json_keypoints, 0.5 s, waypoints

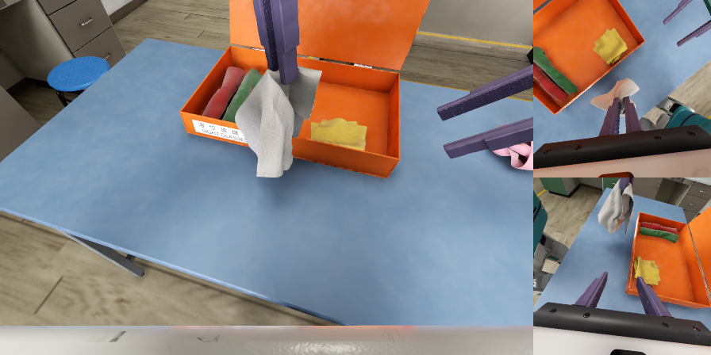R 416 -279 197, 19 65 -74, 97 -23 5, 67. L 449 -22 273, -5 -16 -99, -73 -67 15, 11. Base. Head 0 55. Camera 142 0 461, 57 0 -82, 0 -100 0
{"right": {"points": [393.1, -356.7, 285.7, 373.4, -269.1, 194.9, 458.4, -289.2, 199.2]}, "left": {"points": [454.9, -2.2, 391.2, 437.4, -32.4, 275.3, 460.2, -11.5, 270.7]}, "base": [0.0, 0.0, 0.000], "head": [-0.001, 0.959]}

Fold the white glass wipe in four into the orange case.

{"right": {"points": [370.3, -318.3, 262.6, 361.3, -202.8, 207.5, 447.1, -231.4, 207.9]}, "left": {"points": [452.4, -5.8, 392.4, 436.5, -33.7, 276.0, 456.1, -17.8, 272.3]}, "base": [0.0, -0.1, 0.000]}
